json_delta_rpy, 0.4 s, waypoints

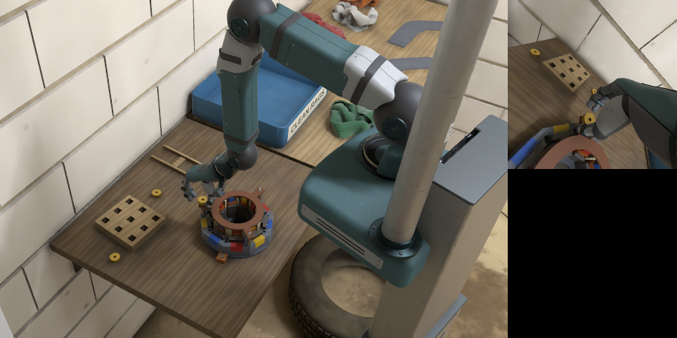R 500 114 103, 0 0 -100, 98 22 0, 37, tips 16 21 125, 24 72 125, 7 73 125. Base. Camera -300 812 1214, 48 -55 -68, -72 -70 5

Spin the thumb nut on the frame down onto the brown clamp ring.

{"arm": {"position": {"x": 35.0, "y": 11.8, "z": -0.5}, "rotation": {"roll": 0.0, "pitch": 0.2, "yaw": 0.3}, "grip": 0.37, "thumb": {"thumb_x": -0.2, "thumb_y": 0.3, "thumb_z": 0.1}, "middle": {"middle_x": 0.1, "middle_y": 0.2, "middle_z": 0.2}}}
